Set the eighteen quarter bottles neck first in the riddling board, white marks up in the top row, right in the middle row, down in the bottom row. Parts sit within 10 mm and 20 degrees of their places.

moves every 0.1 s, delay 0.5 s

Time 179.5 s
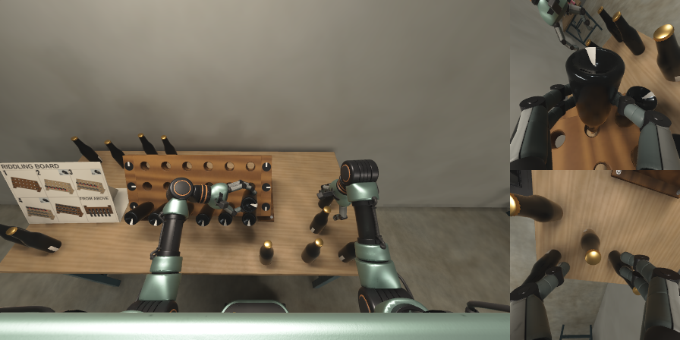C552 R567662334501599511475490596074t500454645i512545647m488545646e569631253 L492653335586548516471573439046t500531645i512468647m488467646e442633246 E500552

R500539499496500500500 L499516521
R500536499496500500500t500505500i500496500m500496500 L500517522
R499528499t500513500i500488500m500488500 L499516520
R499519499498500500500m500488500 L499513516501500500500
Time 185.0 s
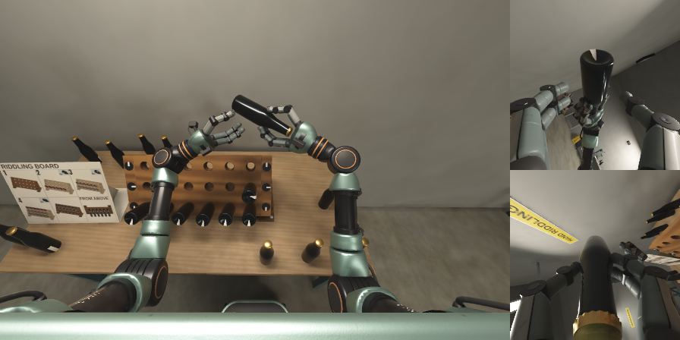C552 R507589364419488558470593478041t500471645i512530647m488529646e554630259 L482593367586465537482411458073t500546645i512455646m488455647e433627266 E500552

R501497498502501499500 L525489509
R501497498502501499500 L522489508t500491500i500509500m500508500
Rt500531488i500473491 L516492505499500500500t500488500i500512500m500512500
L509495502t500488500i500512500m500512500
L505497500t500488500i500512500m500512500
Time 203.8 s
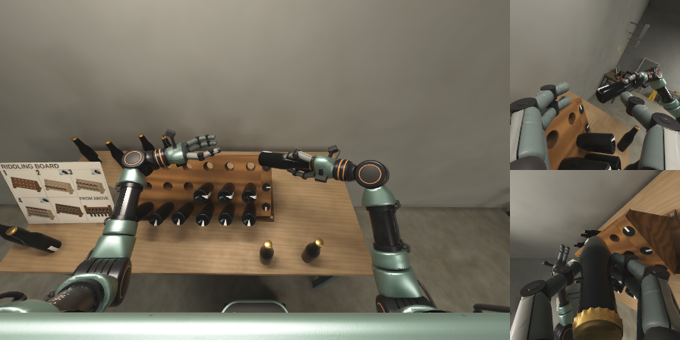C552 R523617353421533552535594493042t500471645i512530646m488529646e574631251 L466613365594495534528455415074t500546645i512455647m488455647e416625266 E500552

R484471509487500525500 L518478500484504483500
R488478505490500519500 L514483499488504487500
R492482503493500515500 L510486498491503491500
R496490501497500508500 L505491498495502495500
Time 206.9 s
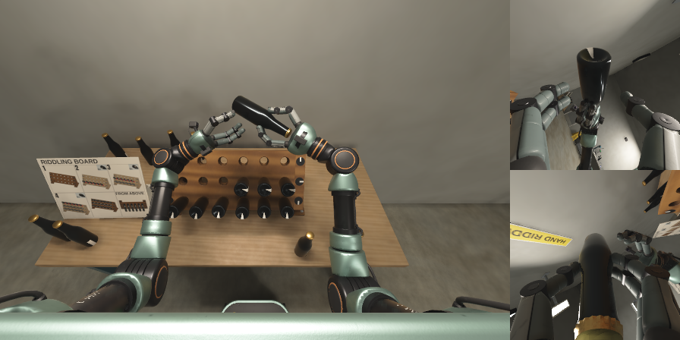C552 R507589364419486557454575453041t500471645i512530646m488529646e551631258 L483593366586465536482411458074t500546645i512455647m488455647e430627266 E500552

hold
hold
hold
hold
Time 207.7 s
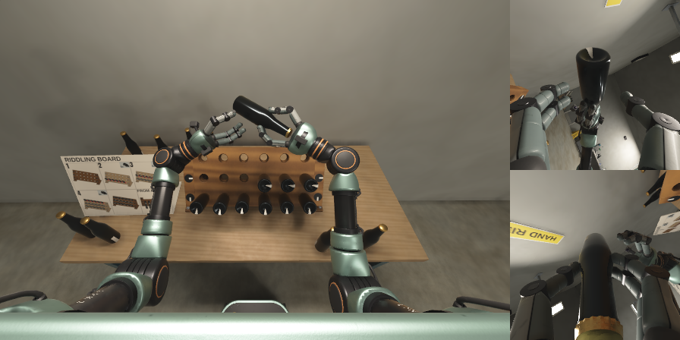C552 R506590364419486557454575453041t500471645i512530646m488529646e552630258 L483593366587466536482411458074t500546645i512455647m488455647e432627266 E500552

hold
R500497498502500500500 L510495502
R499496498503500499500 L518491506
R501496499503500499500 L524488509
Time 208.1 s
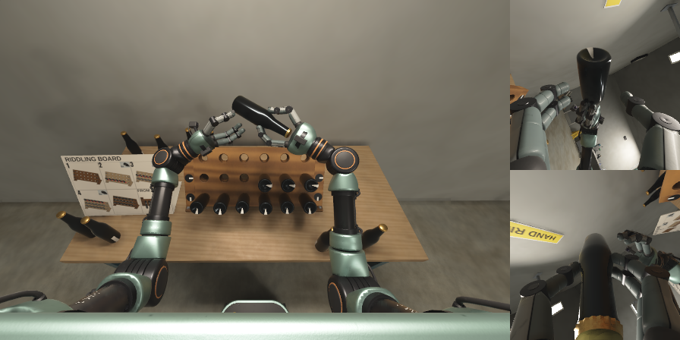C552 R507589364419486557454575453041t500471645i512530646m488529646e554631259 L483593366586465536482411458074t500546645i512455647m488455647e433627266 E500552

R502496500502500499500 L525489510t500495500i500504500m500504500
R502497499 L520491508499499500500t500488500i500512500m500512500
R501498498501500500500 L513493504t500488500
L506495501t500488500i500512500m500512500
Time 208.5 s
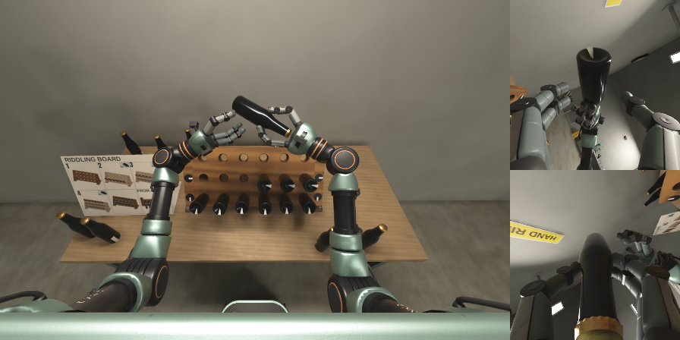C552 R507589364419486557454576454041t500471645i512530646m488529646e554630259 L485592367586465536482411458074t500546645i512455647m488455647e437627268 E500552

L503496500t500488500i500512500m500512500
Lt500499500i500504500m500501500
Lt500488497i500509498m500509498
Lt500475492i500518495m500519495
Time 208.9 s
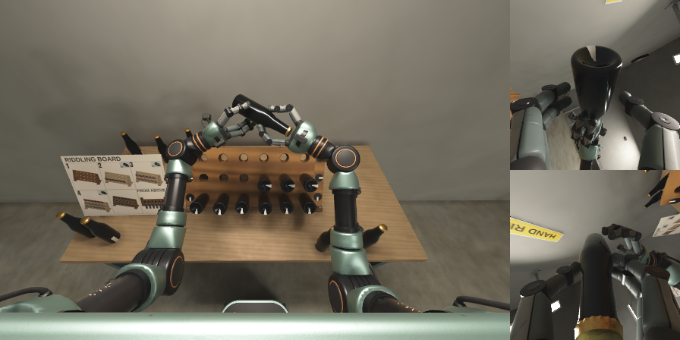C552 R507589365419486556456578455041t500471645i512530646m488529646e554630259 L494589372586465537482411459060t500539645i512461647m488462647e443625271 E500552

R499499498500499500500t500524492i500479494m500481494 Lt500465486i500526492m500527492
R500499497t500508498i500492498m500493498 Lt500467487i500525492m500526492
R503499495t500499500i500501500m500501500 L499498499t500466487i500527492m500528492
R511500490t500498500i500502500m500502500 L495497502t500467487
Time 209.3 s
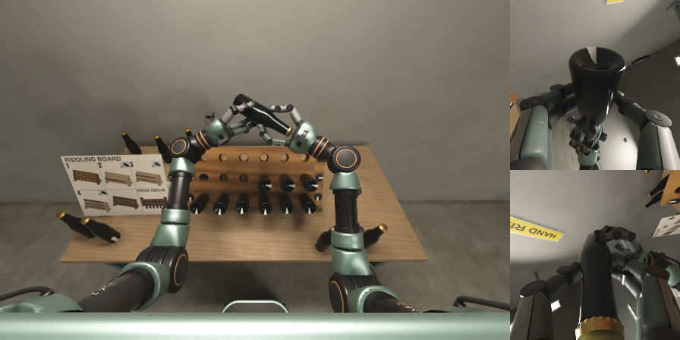C552 R507589365419486556456578456041t500471645i512530646m488529646e554630259 L496588372586466537482411459049t500533646i512468647m488467647e444625272 E500552

R520502483500500500500t500497500i500503500m500504500 L489496506501500500500
R530507476501500497500t500494500i500505500m500507500 L483496510502500501500
R534511472503501493500t500486500i500513500m500514500 L480499512505499503500
R529518474508501483500t500487500m500513500 L483505506510497508500
R519524480512500474500t500490501 L490513498516496513500
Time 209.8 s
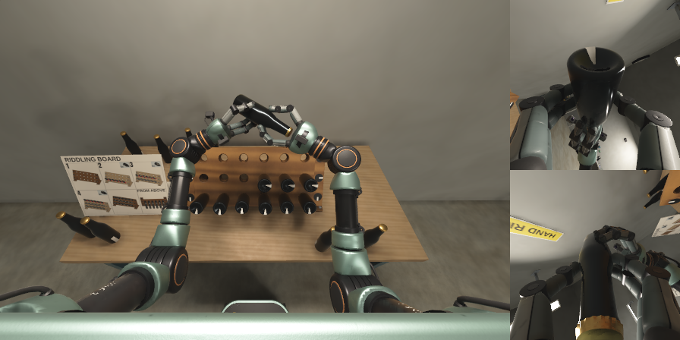C552 R508589364418486556456578455043t500470645i512531646m488529646e557631258 L495588373586466537482411459047t500531645i512468647m488467647e443624273 E500552

R511527486514498469500 L495517492519496516500
R508529488513497468500 L497519490520496516500
R509529488513496467500 L498520488521496517500
R510529488513495467500 L499521487522497518500
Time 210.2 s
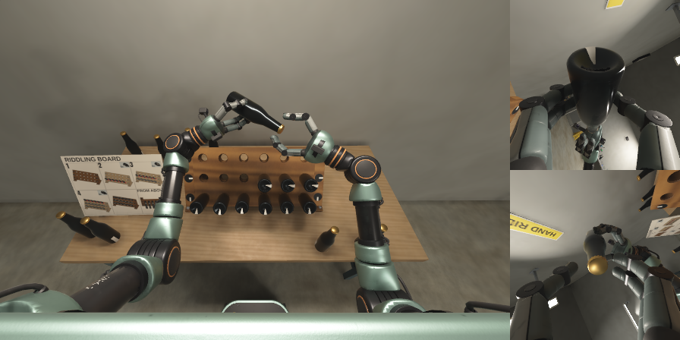C552 R520593354418491556462582458061t500461645i512539647m488538646e577631248 L488588377587467536486412454047t500531645i512468647m488467647e436622277 E500552

R512530488512494468500 L500521486522499518500
R514530487511492468500 L501523485523500518500
R516530486509491468500 L501524485524501518500
R518532485508490468500 L500525484526502519500
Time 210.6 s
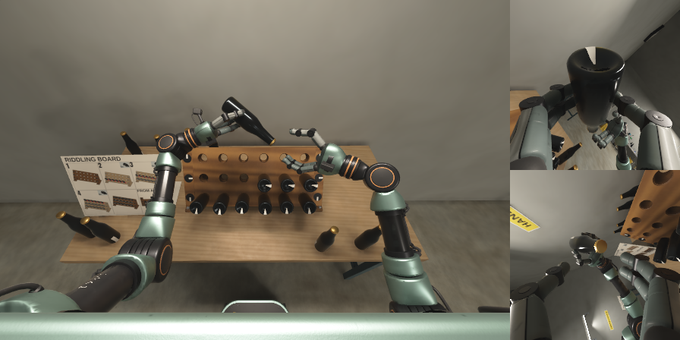C552 R525605349418517555504597476074t500454646i512545646m488545646e586628245 L486597375591478534508428431047t500531645i512468647m488467647e434623275 E500552

R520532483505489469500 L500525483526503519500
R522532481504487468500 L500528481527504520500
R525532480502486469500 L499528481527506520500
R527533479499486470500 L499531480528508520500
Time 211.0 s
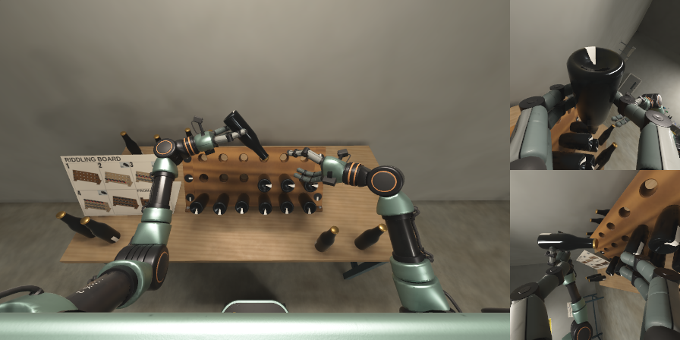C552 R531619344428545552550586495074t500454646i512545646m488545646e588628243 L486608369595492531525459412047t500531645i512468647m488467647e432625272 E500552

R528532477497486471500 L499531480527509519500
R529531475495485472500 L499532479526510519500
R531530473492485473500 L499533479527512519500
R533529472490486475500 L498534480526513519500
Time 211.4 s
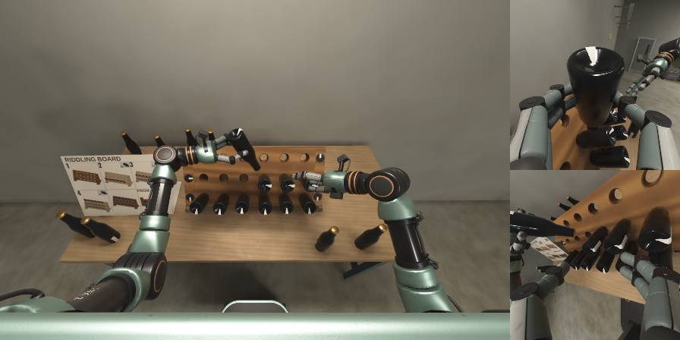C552 R541634337446571546583554513074t500454646i512545646m488545646e588628240 L487620362596509527526504404047t500531645i512468647m488467647e431627267 E500552

R530526473489487478500 L497532482523512518500
R526521476489489482500 L497528486520510516500
R519515480491492487500 L497522491516508512500
R514510485493494490500 L498517494511506509500
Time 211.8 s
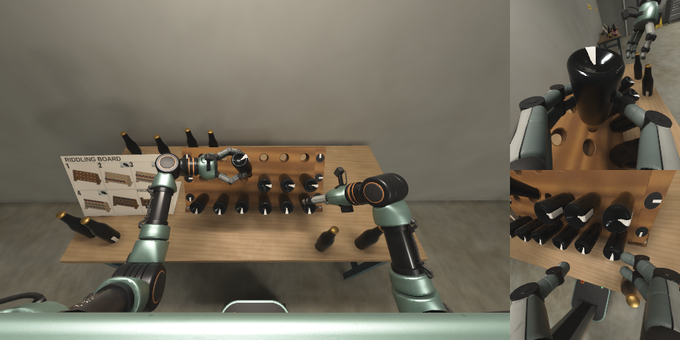C552 R554649327472590533593518531074t500454646i512545646m488545646e584630237 L486635354594527521506546411047t500532645i512468647m488467647e432629262 E500552

R507505492496497494500 L498508496506503505500
hold
R500499499 L499498499
hold
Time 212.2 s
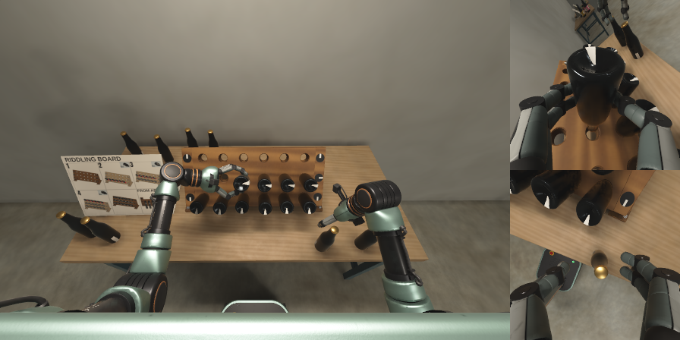C552 R566659317495599515588497547074t500454646i512545646m488545646e580631234 L485649348588544517478570432047t500532645i512468647m488467647e434631258 E500552

hold
hold
L499497499
R500499500
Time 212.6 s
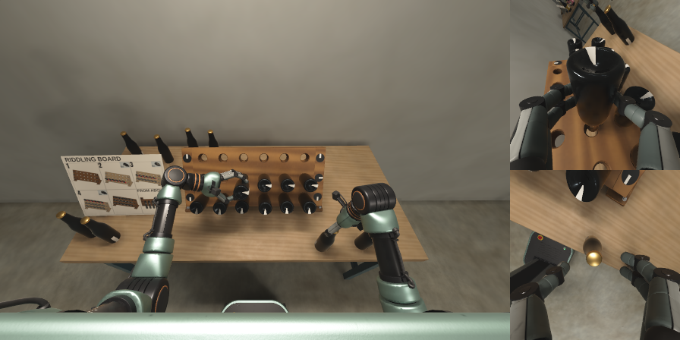C552 R569662314502599510586493550074t500454646i512545646m488545646e578631234 L484653347586548517471573438047t500532645i512468647m488467647e435631257 E500552

L499497499
hold
hold
R499510499499500500500 L499501503501501500500
R499522499498500501500 L499505508502502500500
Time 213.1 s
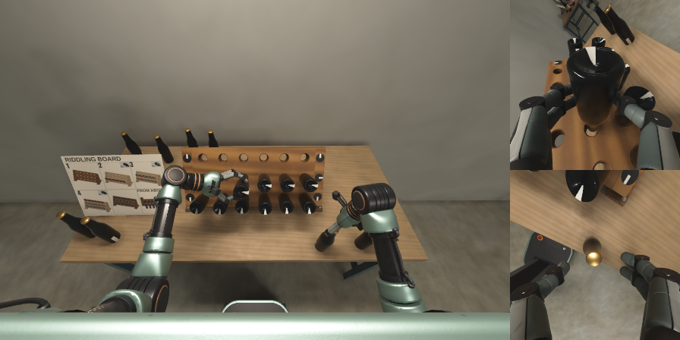C552 R569662314502599510586493550074t500454646i512545646m488545646e578631234 L484653347586548517471573438047t500532645i512468647m488467647e434631257 E500552

R499532499497500501500 L499509513
R500536500496500501500 L500512517
R500538500496500500500 L500516521
R499536499496500500500t500504500i500496500m500495500 L500517522
R499529499497500501500t500512500i500488500m500488500 L499516520
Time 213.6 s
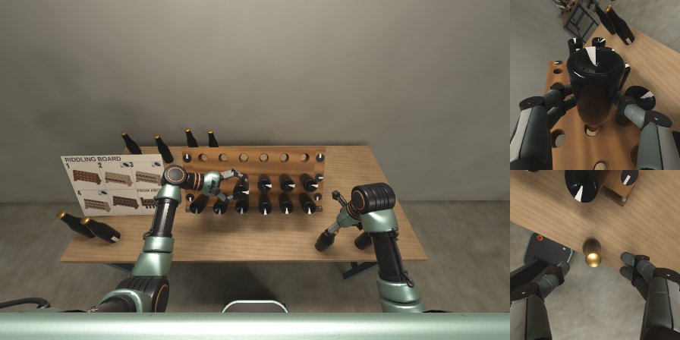C552 R569666314501600508586495550074t500454646i512545646m488545646e577632234 L484654349586548516471574439047t500532645i512468647m488467647e434630260 E500552

R500520499i500488500m500488500 L499512516
R500512499499500500500t500512500i500488500m500488500 L499508511
R500506498t500512500i500488500m500488500 L500504506
Ri500492500m500492500
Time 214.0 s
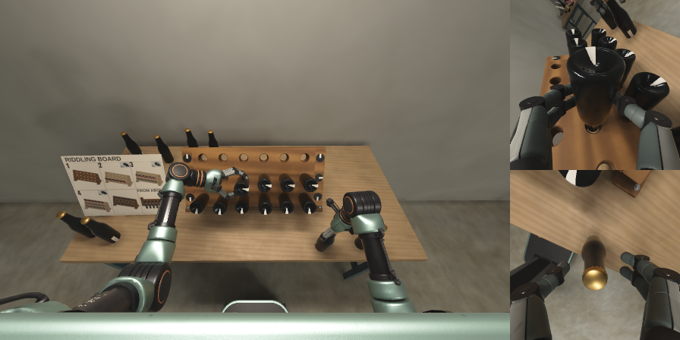C552 R569680314501600503586498551074t500454646i512545646m488545646e572633234 L484660356586548516470574440047t500532645i512468647m488467647e435627268 E500552

Rt500509498i500495499m500495499 Lt500475492i500521494m500522494
Rt500521493i500486496m500485496 L498497500t500491499i500507499m500507499
R500499499t500532486i500476492m500476492 L496496500t500501500i500499500m500499500
R500488499t500532486i500476492m500475492 L487492498t500501500i500498500m500498500
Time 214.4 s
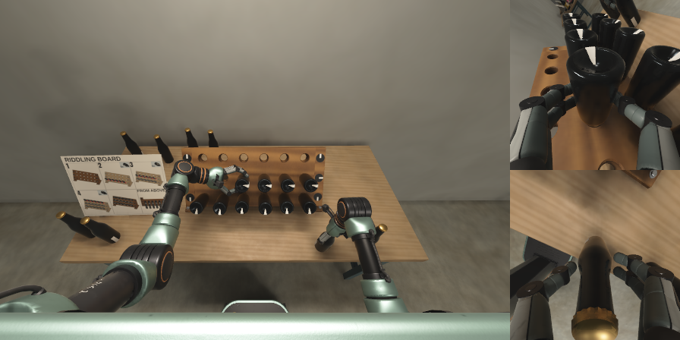C552 R569689314500600500586501551048t500467646i512532647m488532646e571633234 L484666363586548516470574439047t500532645i512468647m488467647e435623275 E500552

R497475499501501502500t500533486i500473491m500472491 L478487495t500502499i500496500m500496500
R485462502501504508500 L469480493498498499500t500501499i500495500m500495500
R471456503500508515500 L468476492493495497500t500511500i500489500m500489500
R461455504499510521500 L474474494486490494500
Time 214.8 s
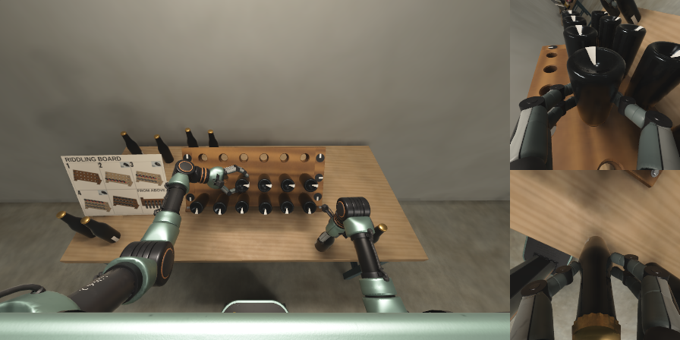C552 R569689314500600500586500551043t500470646i512530647m488530647e571633235 L484666363586548516470574439049t500533645i512468647m488467647e435623275 E500552

R457457505499511524500 L483473496480485490500
R457459505498511524500 L492473497476483488500
R459459505497511524500 L497473498474483487500
R462460507497511523500 L500475498473484486500
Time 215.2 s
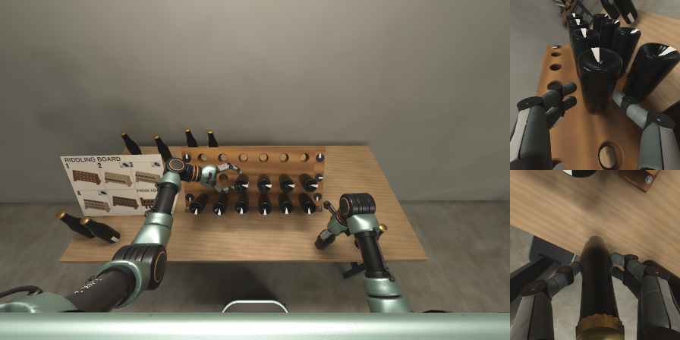C552 R565678315492600501588507547042t500471645i512530647m488530647e574632236 L474659362586547517472573437056t500536645i512464647m488463647e427624272 E500552

R463460511497512523500 L500475497473484485500
R465460515497514522500 L501475497473484484500
R468461518496516522500 L502476497472485483500
R472464521496517521500 L502476498472487483500
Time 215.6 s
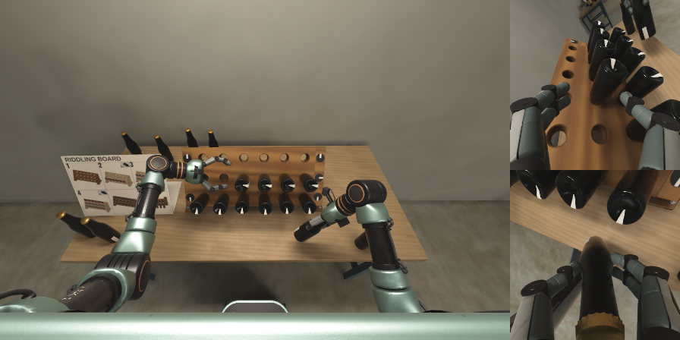C552 R547661317460592502587537532042t500471645i512530647m488530647e577632241 L468648361588541523497552415073t500546645i512456647m488455647e422625268 E500552

R474466524496518521500 L502476497472487483500
R476466526495519522500 L503475497473488482500
R478467526493519522500 L503475497473489482500
R479467526491519524500 L504475496472490481500
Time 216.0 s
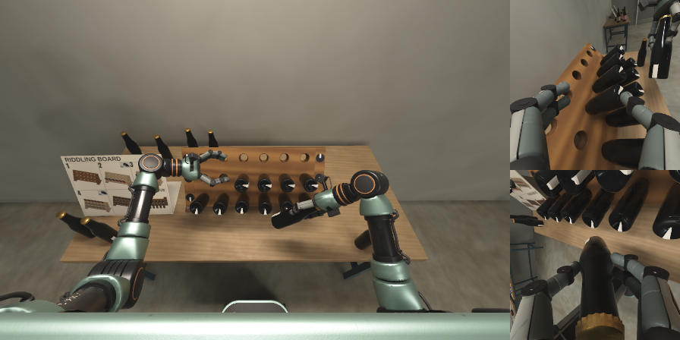C552 R531645322435575508576564514042t500471645i512530647m488530647e576631245 L469638361590532529526513404074t500546645i512456647m488455647e419626264 E500552

R480467526490519525500 L505475496473491480500
R483466526490518526500 L506474497473492480500
R484466525489516527500 L507473497474493479500
R486468524488514528500 L510473497475494478500
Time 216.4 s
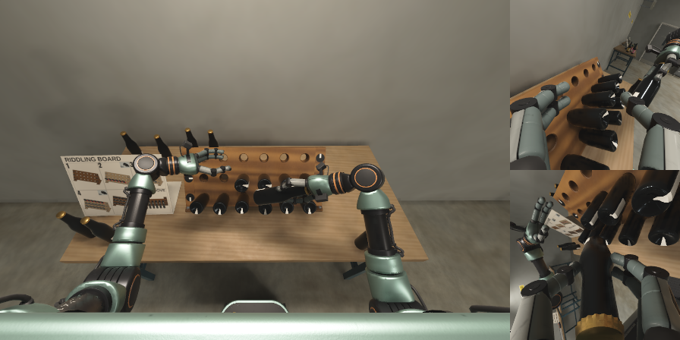C552 R519629335418551525550586488042t500471645i512530647m488530647e572632248 L470626360591521535541461418074t500546645i512456647m488455647e418627261 E500552

R488469522487513529500 L512472498476495478500
R491471520488511527500 L514472499478496479500
R493475516490509523500 L515474500483498481500
R495480512492506519500 L513479500487499484500
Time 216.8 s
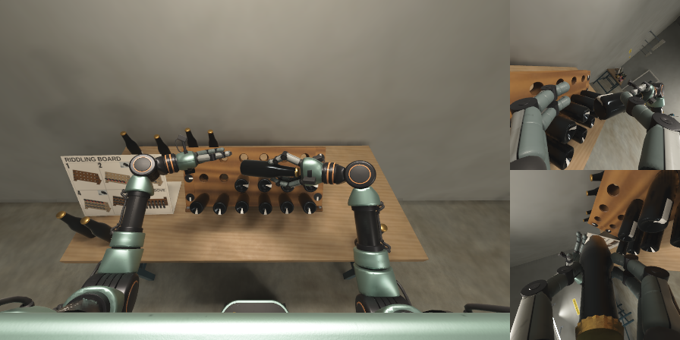C552 R511616346412527539515593467042t500471645i512530646m488530647e565632250 L472617360591511540534426442074t500546645i512456647m488455647e419628258 E500552

R497485508494504514500 L510483499491499488500
R498491503497502508500 L506490499495499493500
hold
R500498498
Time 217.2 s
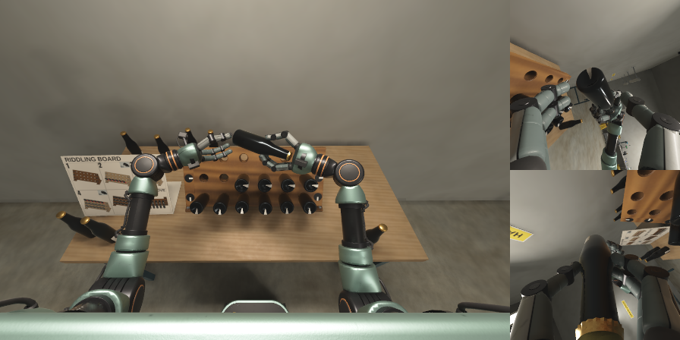C552 R507604356414502552472583451042t500471645i512530646m488530647e556632252 L477605360589497545510404473074t500546645i512456647m488455647e424630257 E500552

hold
hold
hold
hold
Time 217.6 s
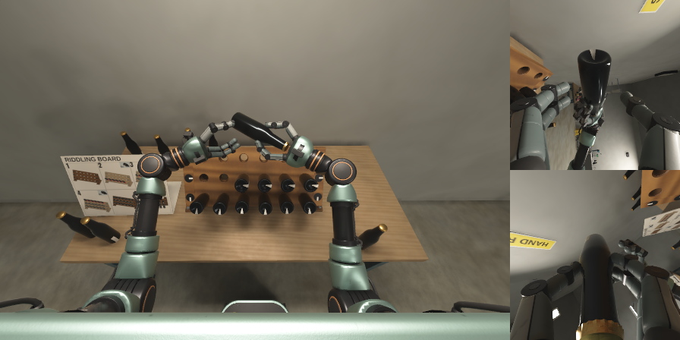C552 R505599359418492556456573447042t500471645i512530646m488530647e552632252 L481599360588489547496401485074t500546645i512456647m488455647e428630257 E500552

L501500498
hold
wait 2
R500498499498499504500 L510497503
R500497499496498506500 L519496508
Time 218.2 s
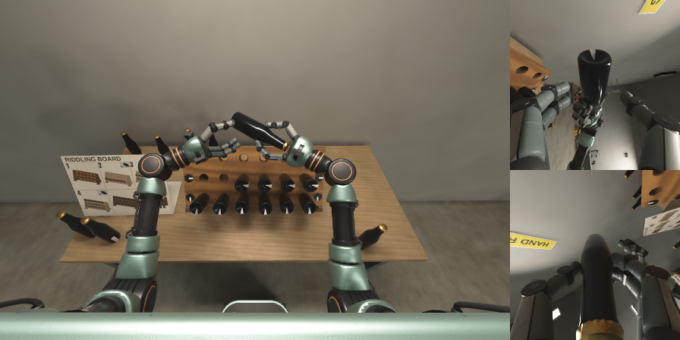C552 R505599359418492556456573447042t500471645i512530646m488530647e552632252 L481600360588489547496401484074t500546645i512456647m488455647e428630257 E500552

R502498500495498507500 L525496511
R503498500495498506500 L525496512t500495501i500504500m500504500
R502498499497499504500 L520496509t500487501i500512500m500512500
L513496505t500488500
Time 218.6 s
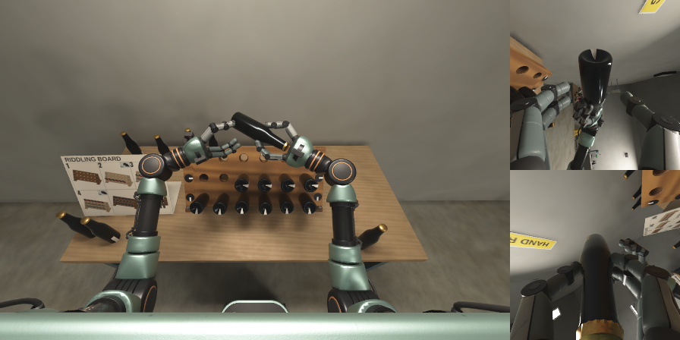C552 R505599360418491556455571446042t500471645i512530646m488530647e553632252 L482600361588489547496401484074t500546645i512456647m488455647e430630257 E500552

L506498501t500488500i500512500m500512500
L503498500t500488500i500512500m500512500
Lt500499500i500501500m500501500
Lt500487497i500509498m500509498
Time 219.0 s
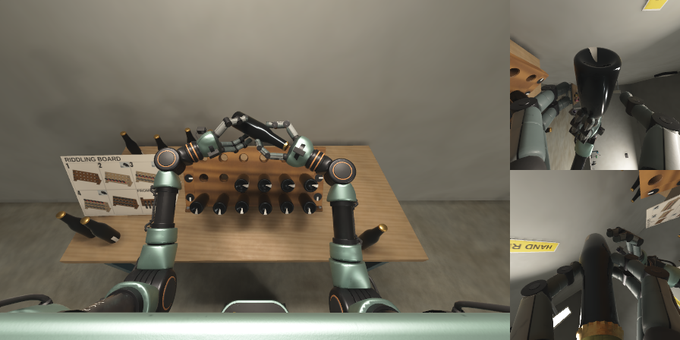C552 R506598360417489555452564440042t500471645i512530646m488530647e553632252 L492598366588489547496401484065t500542646i512459647m488459647e440629262 E500552

Lt500474491i500519495m500518495
R500499498t500524492i500479494m500478493 L501499499t500465486i500526492m500526492
R501499497t500509498i500492499m500492499 Li500526492
R503498495t500499500i500501500m500501500 L499498499t500466486i500528491m500528491
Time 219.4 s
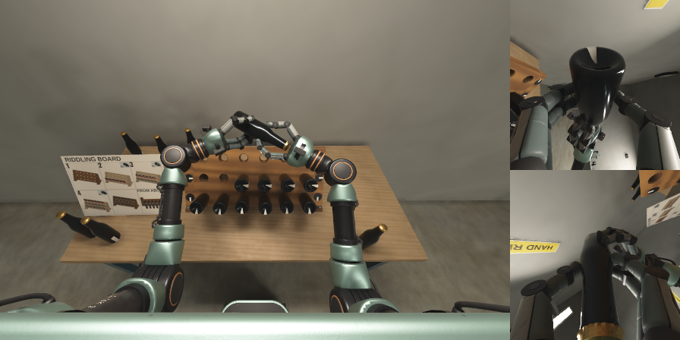C552 R506598360417488555451564440042t500471645i512530646m488530647e554632252 L494598367588489547496401484051t500535647i512467648m488467647e442629263 E500552

R511498489t500498500i500502500m500502500 L494498503
R521500482500500500500t500497500i500503500m500503500 L488498508
R532506476500500497500t500494500i500504500m500505500 L481497511503500501500
R538510473500499494500t500487500i500512500m500512500 L478498512507500504500
R538518476500498487500t500486500i500512500m500512500 L479504507516499512500
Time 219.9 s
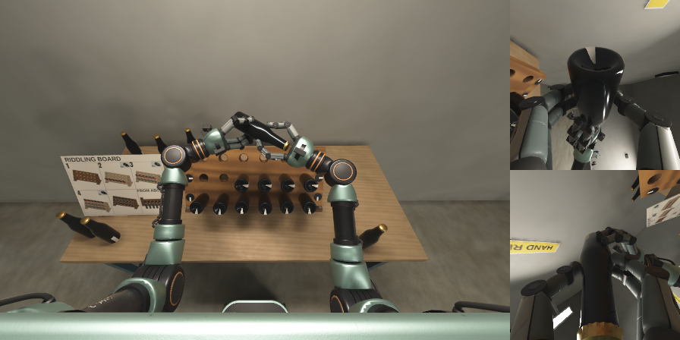C552 R506599359417488555451564440043t500470645i512531647m488531647e554632252 L494598367588489546496401485047t500532645i512468647m488468647e443629263 E500552

R533525483500497481500 L483510500524499519500
R529529488499496478500 L486513495528500522500
R526529491498495478500 L488513494528501521500
R527529491498495477500 L489515492530502522500
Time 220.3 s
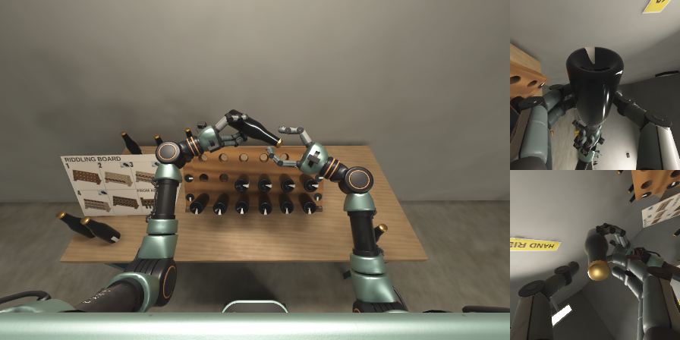C552 R521602349416494554456567440060t500462645i512538647m488538647e573632244 L485599372588490546501403477047t500531645i512467647m488467647e435627268 E500552

R527527491498496478500 L490515491529503521500
R529526490497496478500 L491515490529504521500
R530526490496496479500 L491514490529505521500
R532525489495496479500 L491515490529507520500
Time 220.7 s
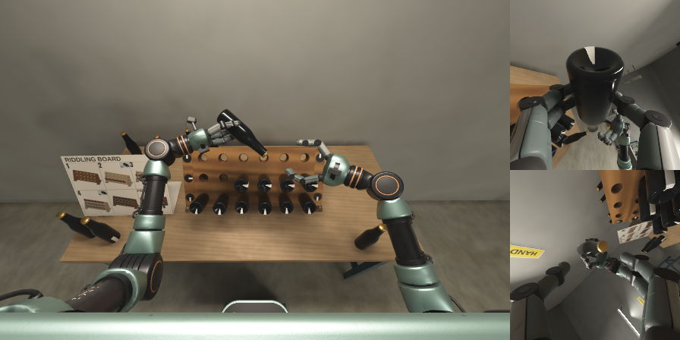C552 R531613345415519550480575437073t500454645i512545647m488544647e594625241 L480604371590499544526420445047t500531645i512467647m488467647e428626269 E500552

R534525488494497479500 L490516489529508520500
R538525487493497479500 L490518488529509520500
R541526485491497479500 L490520486529510520500
R546527483490498478500 L490523483528512519500
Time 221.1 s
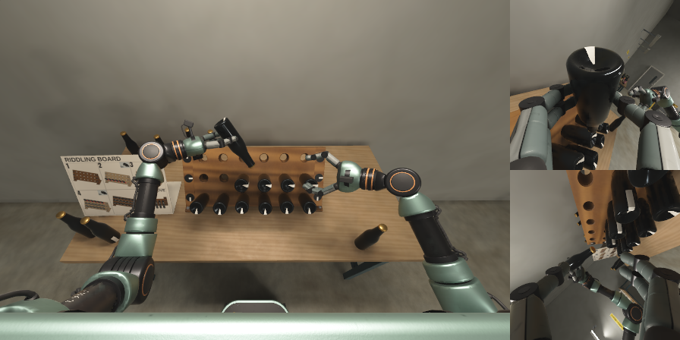C552 R544626342423547543508574433074t500454645i512545647m488545647e606618241 L476612368591510541541462417047t500531645i512467647m488467647e424626267 E500552

R551528481489499477500 L489527481527514519500
R555527479488499477500 L489530479525515518500
R556525477488500478500 L489530479522515516500
R556523476488501479500 L489530479520515514500
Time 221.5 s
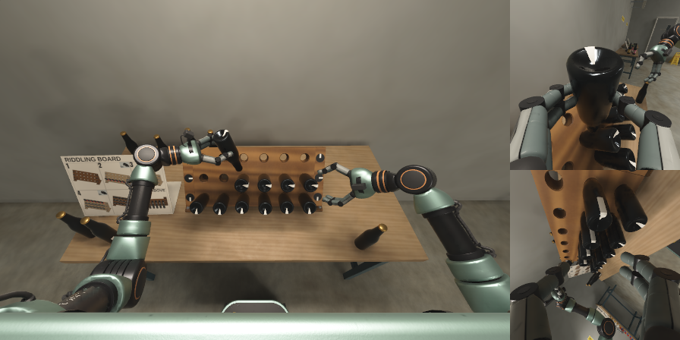C552 R560638336439572533532561427074t500454645i512545647m488545647e614610240 L472621363591521535533511406047t500531645i512467647m488467647e420626265 E500552

R555522476488502480500 L489531480519515513500
R549519479489503482500 L490530483518513512500
R542516481491503484500 L490527487516511511500
R534513484493502488500 L491523491512509510500
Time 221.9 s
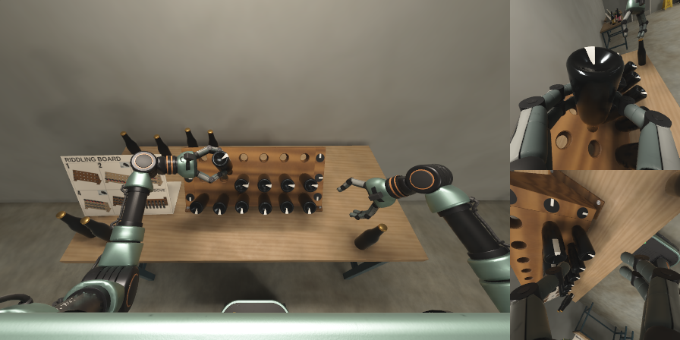C552 R584650328466592519549535420074t500454645i512545647m488545647e620603239 L468634355591533526506550414047t500531645i512467647m488467647e417627261 E500552

R525509488495501492500 L494516494509506507500
R513505493498501495500 L497508496506504504500
L498502498t500468488m500529491
hold
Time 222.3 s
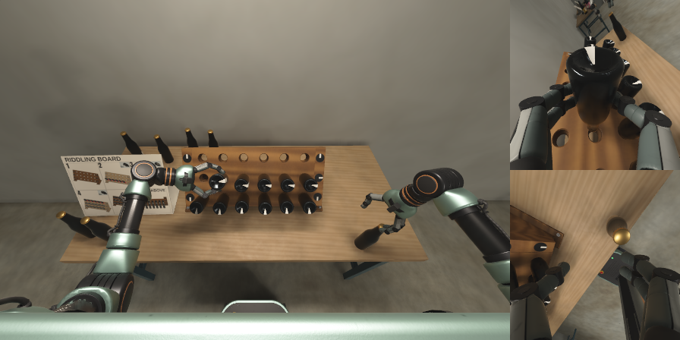C552 R606659319491600504551508414074t500454645i512545647m488545647e622601238 L464648348588544518480569431047t500531645i512468647m488467647e415627258 E500552

hold
hold
hold
hold
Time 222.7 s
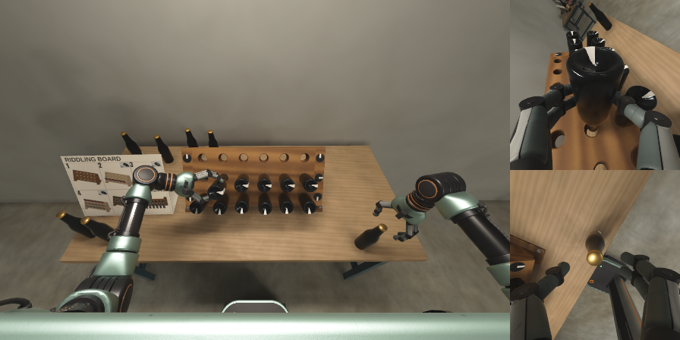C552 R613662316499600500550500414074t500454645i512545647m488545647e623600237 L462653347586548517471573439047t500531645i512468647m488467647e415628257 E500552

L499497499
hold
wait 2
R500509499 L498501503
R500521499 L498505508501500499500
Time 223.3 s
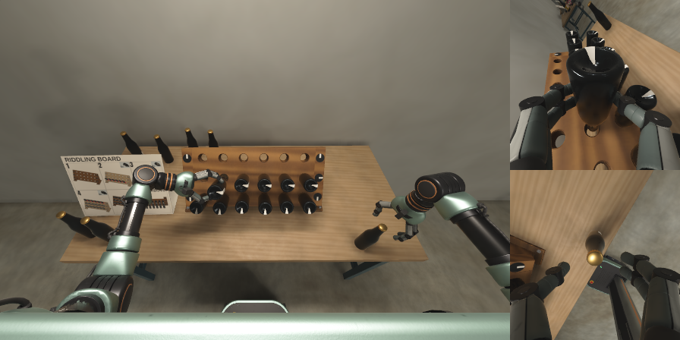C552 R613662316499600500550500414074t500454645i512545647m488545647e623600237 L462653347586548517471573439047t500532645i512468647m488467647e415628257 E500552

R499531499 L498509513
R499535500 L499512516
R499538499 L499516520
R500536499500499499500t500505500i500496500m500496500 L499518522
R500528499t500512500i500488500m500489500 L499516520
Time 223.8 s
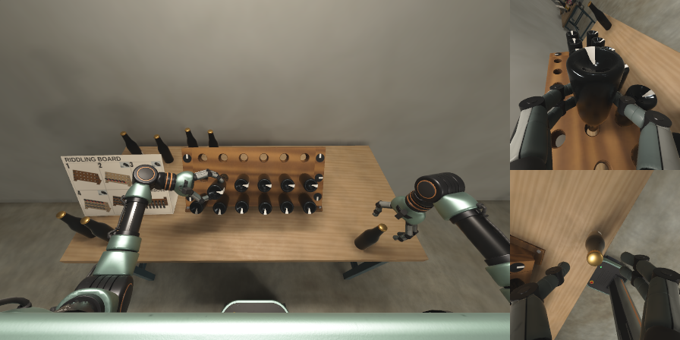C552 R613665316499600500550500414074t500454645i512545647m488545647e620604237 L462653348586548517471573439047t500532645i512468647m488467647e416627260 E500552

R499520498t500512500m500489500 L499512516
R500511498t500512500i500488500m500488500 L499508511
R500505498t500512500i500488500m500488500 L499504506501500500500
R500501499t500508500i500492500m500491500 L499501502
